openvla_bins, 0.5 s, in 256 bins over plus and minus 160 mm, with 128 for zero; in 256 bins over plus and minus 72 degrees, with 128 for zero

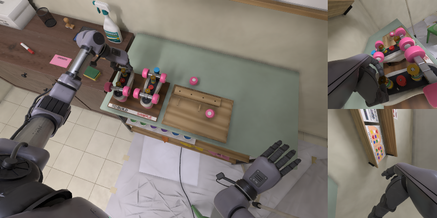R 368 165 547, 82 -18 54, 18 -82 -54, 96, tips 15 -12 123, 26 105 124, 5 106 125, -16 106 122, -40 102 103. L -206 -199 839, 0 36 93, -100 3 -1, 10, tips 15 -28 108, 22 -60 110, 5 -45 63, -12 -43 56, -28 -40 51. Base. Head 33 69. Camera 869, 0 -36 -93

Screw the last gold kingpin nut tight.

128 128 128 128 128 128 255 128 128 128 128 128 128 128 128 128 128 128 128 128 128 128 130 129 128 128 150 183 0 128 128 128 128 128 128 128 128 128 128 128 128 128 128 128 128 128 128 128 128
